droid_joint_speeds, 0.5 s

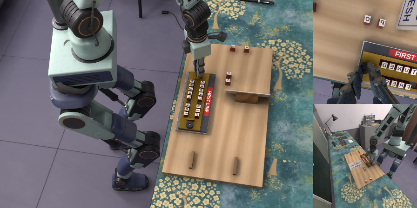R joints -29 33 -42 131 45 31 117, 387 -50 71, 1 0 -100, 24 -97 0, 15. Torso joints 324. Camera 319 -952 1270, -6 54 -84, 99 -5 -11

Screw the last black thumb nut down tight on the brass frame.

[-0.30, 0.16, -0.39, -0.01, 0.29, 0.25, 1.15, 0.89, 0.000]
